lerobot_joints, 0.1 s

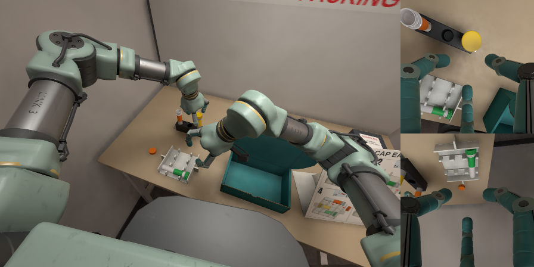R joints 67 16 -66 126 -149 110 111, 383 74 242, 14 48 -87, -71 66 25, 52, tips 0 -34 147, 29 17 147, -30 17 147. L joints 100 26 -118 90 -114 66 3, 609 133 175, 29 -5 -96, 67 -71 24, 58, tips 0 37 147, 31 -18 147, -32 -19 147. Torso joints 435. Base. Camera 103 16 666, 63 12 -77, 19 -98 0
{"right_j1.pos": 66.7, "right_j2.pos": 15.7, "right_j3.pos": -65.8, "right_j4.pos": 126.3, "right_j5.pos": -149.3, "right_j6.pos": 110.0, "right_j7.pos": 110.6, "right_grip.pos": 36, "right_thumb_x.pos": 0.0, "right_thumb_y.pos": -33.5, "right_thumb_z.pos": 146.9, "right_index_x.pos": 29.3, "right_index_y.pos": 16.8, "right_index_z.pos": 146.9, "right_middle_x.pos": -29.7, "right_middle_y.pos": 17.1, "right_middle_z.pos": 146.9, "left_j1.pos": 100.3, "left_j2.pos": 25.9, "left_j3.pos": -117.8, "left_j4.pos": 89.6, "left_j5.pos": -113.6, "left_j6.pos": 66.3, "left_j7.pos": 3.2, "left_grip.pos": 41, "left_thumb_x.pos": 0.0, "left_thumb_y.pos": 36.9, "left_thumb_z.pos": 146.6, "left_index_x.pos": 31.4, "left_index_y.pos": -18.2, "left_index_z.pos": 146.7, "left_middle_x.pos": -32.3, "left_middle_y.pos": -18.6, "left_middle_z.pos": 147.0, "t1.pos": 434.7, "forward.pos": 0.0, "left.pos": 0.0, "turn_left.pos": 0.0}

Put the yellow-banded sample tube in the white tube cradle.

{"right_j1.pos": 66.6, "right_j2.pos": 15.8, "right_j3.pos": -65.8, "right_j4.pos": 126.2, "right_j5.pos": -149.2, "right_j6.pos": 109.9, "right_j7.pos": 110.5, "right_grip.pos": 36, "right_thumb_x.pos": 0.0, "right_thumb_y.pos": -33.6, "right_thumb_z.pos": 146.9, "right_index_x.pos": 28.9, "right_index_y.pos": 16.6, "right_index_z.pos": 146.8, "right_middle_x.pos": -29.8, "right_middle_y.pos": 17.1, "right_middle_z.pos": 146.8, "left_j1.pos": 99.5, "left_j2.pos": 22.7, "left_j3.pos": -116.9, "left_j4.pos": 78.9, "left_j5.pos": -103.7, "left_j6.pos": 71.2, "left_j7.pos": -10.3, "left_grip.pos": 41, "left_thumb_x.pos": 0.0, "left_thumb_y.pos": 36.7, "left_thumb_z.pos": 146.6, "left_index_x.pos": 31.7, "left_index_y.pos": -18.5, "left_index_z.pos": 146.7, "left_middle_x.pos": -32.7, "left_middle_y.pos": -18.8, "left_middle_z.pos": 147.1, "t1.pos": 434.7, "forward.pos": 0.0, "left.pos": 0.1, "turn_left.pos": 0.0}
